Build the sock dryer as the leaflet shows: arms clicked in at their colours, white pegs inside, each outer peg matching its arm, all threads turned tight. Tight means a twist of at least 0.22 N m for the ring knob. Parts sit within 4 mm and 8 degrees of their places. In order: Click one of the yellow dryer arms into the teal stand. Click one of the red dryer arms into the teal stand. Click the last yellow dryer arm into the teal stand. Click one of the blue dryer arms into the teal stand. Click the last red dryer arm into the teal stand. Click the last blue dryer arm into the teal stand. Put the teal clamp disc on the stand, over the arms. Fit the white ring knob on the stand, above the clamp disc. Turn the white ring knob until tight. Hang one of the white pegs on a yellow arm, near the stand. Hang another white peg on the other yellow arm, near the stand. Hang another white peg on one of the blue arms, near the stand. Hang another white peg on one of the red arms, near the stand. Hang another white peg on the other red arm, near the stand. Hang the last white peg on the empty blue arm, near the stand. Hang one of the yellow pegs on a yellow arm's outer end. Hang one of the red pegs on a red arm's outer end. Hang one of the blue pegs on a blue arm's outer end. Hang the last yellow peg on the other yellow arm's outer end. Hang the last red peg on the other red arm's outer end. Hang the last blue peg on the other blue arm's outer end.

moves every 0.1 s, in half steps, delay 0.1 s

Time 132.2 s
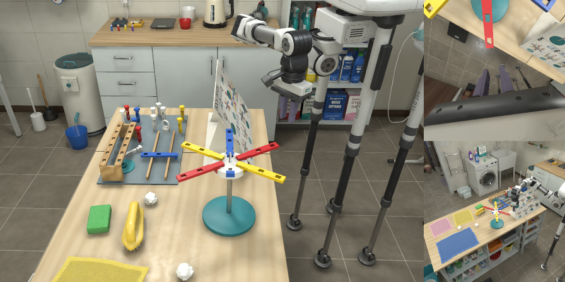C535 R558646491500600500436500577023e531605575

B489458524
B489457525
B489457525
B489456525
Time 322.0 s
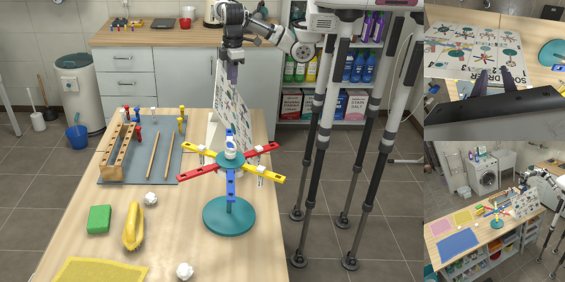C535 R518645554500600499529499404030e516607643

R416508557500504500500
R408518560500504500500
R408530560502504500500
R410540560502506500500
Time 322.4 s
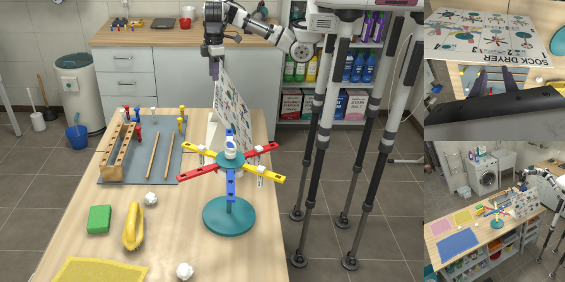C535 R501646565500600499526499403033e516611652

R414548558500506502500
R415552555500506502500
R417554555500508500500
R417558553500508500500
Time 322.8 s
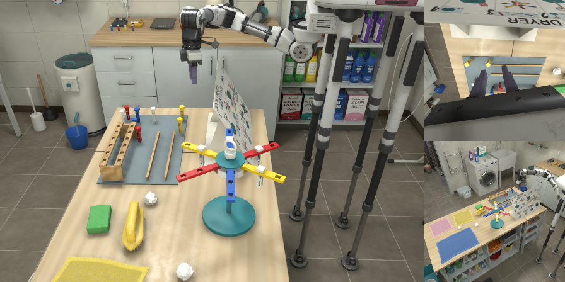C535 R482656578500600499522499402033e516618659

R419560553500506502500
R419560553500504502500
R419562553500506502500
R419562553502506500500
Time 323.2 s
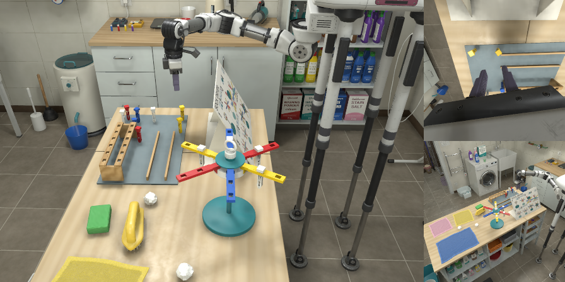C535 R464669590500600499517499401033e515626663

R421562553502506500500
R421562551500506502500
R427558546500504502500
R438554539500504502500
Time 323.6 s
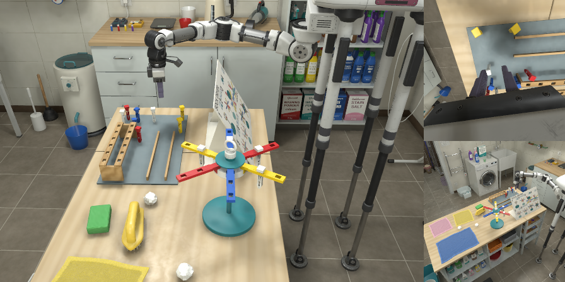C535 R446683601501600500512500401033e513633661

R462544524
R485534508
R496518500
hold
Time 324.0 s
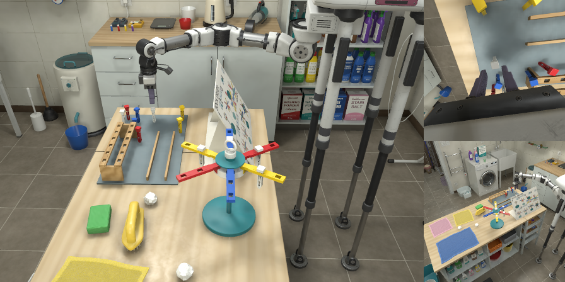C535 R437693607500600500511500401033e512638658

hold
hold
R500508498500502500500
R500520498
R500530498500502500500
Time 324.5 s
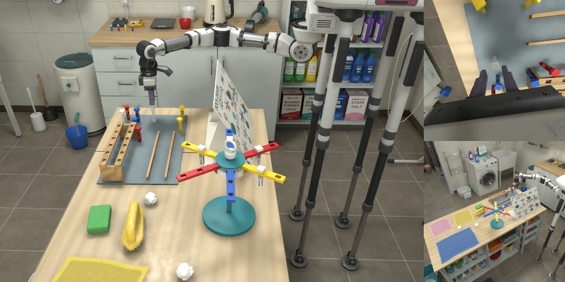C535 R437694607500600500510500401033e512639658

R500532498
R500528500
R500522500
R500512500
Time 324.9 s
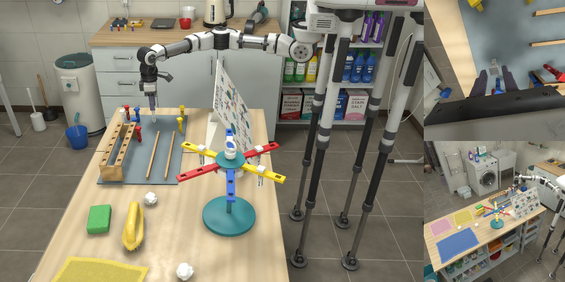C535 R437701606500600500509500400033e512642658

R500504500
hold
R500500500500500500467
hold
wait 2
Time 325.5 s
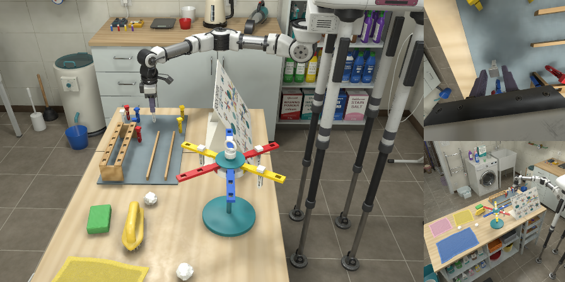C535 R437702606500600500509500400033e512643658

hold
hold
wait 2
R500492500
R500480500
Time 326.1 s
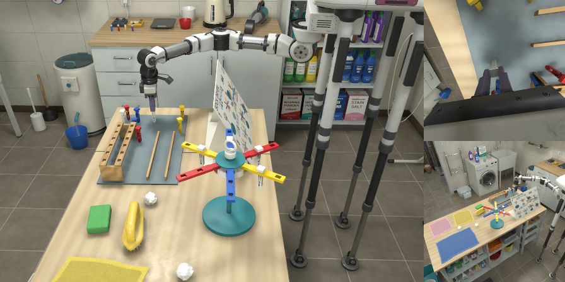C535 R437702606500600500509500400019e512643658

R504458496
R509434487
R521420470500498500500
R537420448500494500500
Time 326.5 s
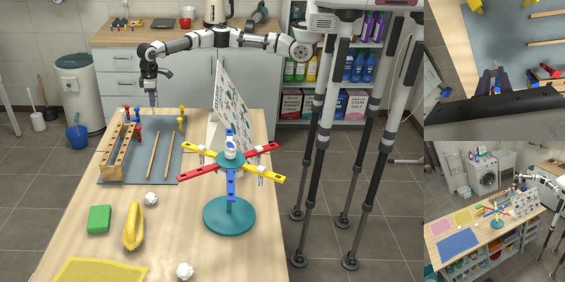C535 R438694605500600500509500400019e512638658

R547426433500492498500
R549426428500492498500
R551426428500492500500
R551426430500492500500
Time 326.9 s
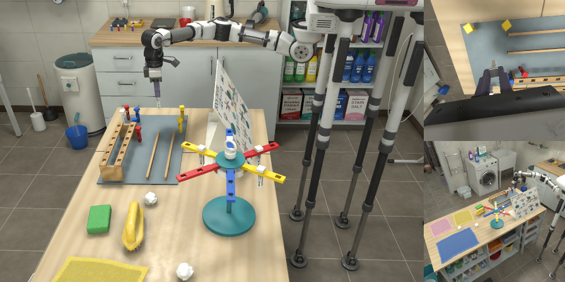C535 R447677592500600500514500401019e512629654

R551426428500494498500
R549426430500494498500
R549426430500492500500
R549426428500492500500
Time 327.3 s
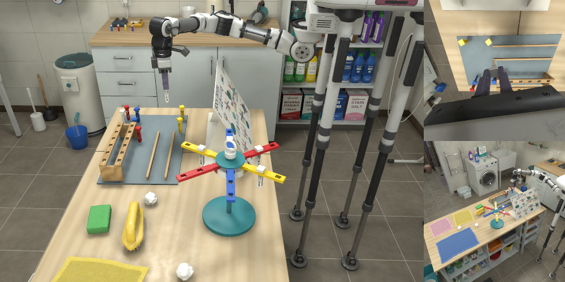C535 R458660577500600500519500402019e512621647

R549426428500492500500
R549428430500492500500
R547430433498494500500
R544434437500494500500
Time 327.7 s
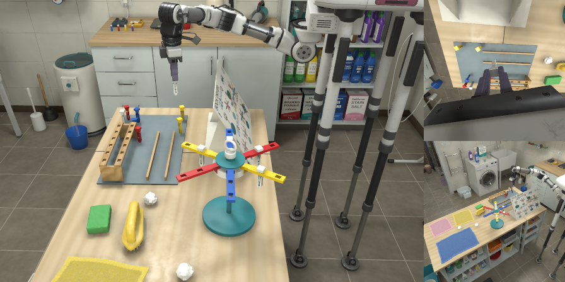C535 R469644562500600500525500403019e514612635

R535450450500494500500
R523468467
R512484485
R505494493
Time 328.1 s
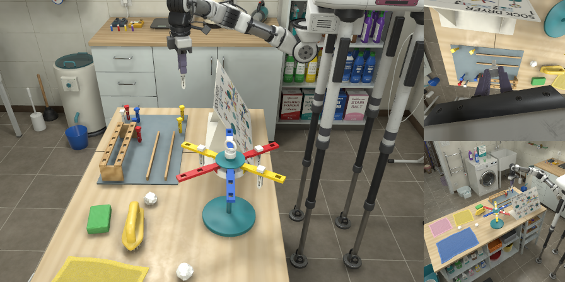C535 R476633551500600500529500404019e516607625

hold
hold
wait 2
B500501500
B497506503
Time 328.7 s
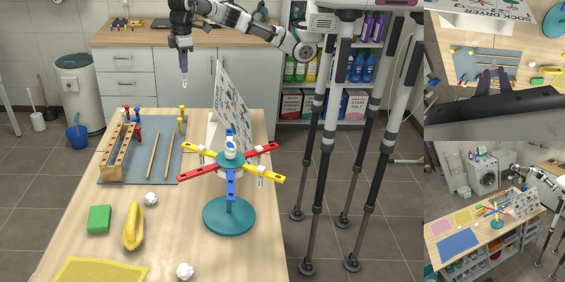C535 R477632550500600500529500404019e517606625

B492514508
B487523513
B484530516
B482533517
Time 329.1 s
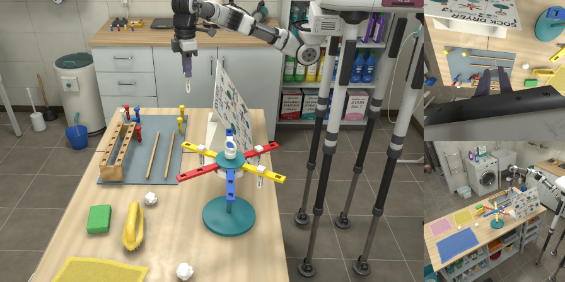C535 R482632537500600500531500405019e519607616

B483531516
B486525513
B491516509
B496507504
